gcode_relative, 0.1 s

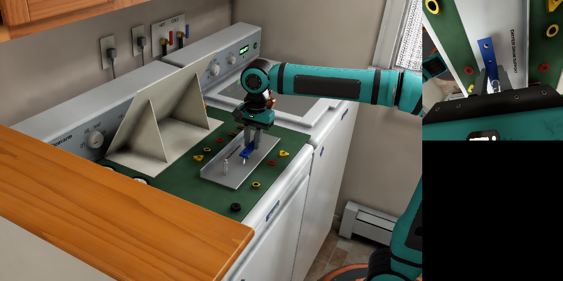R 548 89 64, 0 0 -100, 100 5 0, 23. Camera 56 1133 743, 45 -73 -51, -84 -54 3

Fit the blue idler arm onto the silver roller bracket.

G91 G1 X-0.1 Y0.4 Z-1.7 A0.0 B0.0 C0.0 S0.0
